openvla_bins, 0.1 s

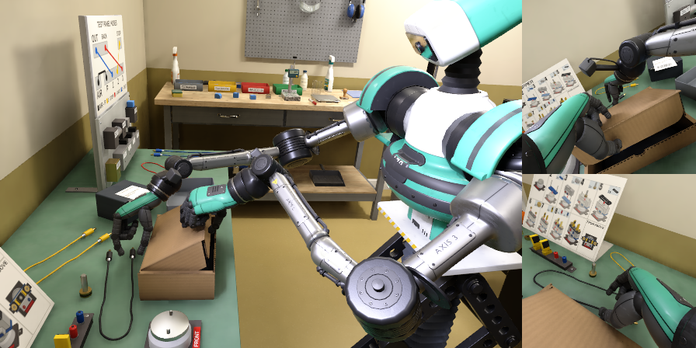R -299 174 877, -1 100 -4, -95 -2 -30, 14, tips 15 27 124, 15 68 125, 7 43 74, -10 40 66, -21 39 59. L -142 116 859, -32 79 52, 95 25 19, 28, tips 16 -16 124, 15 -74 125, 6 -43 73, -10 -41 65, -22 -40 58. Base. Camera 570, 6 -92 -38

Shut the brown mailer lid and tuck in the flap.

128 128 128 128 128 128 51 128 128 128 128 128 128 128 128 128 128 128 128 128 128 128 128 129 129 128 128 130 35 128 128 128 128 128 128 128 128 128 128 128 128 128 128 128 128 128 128
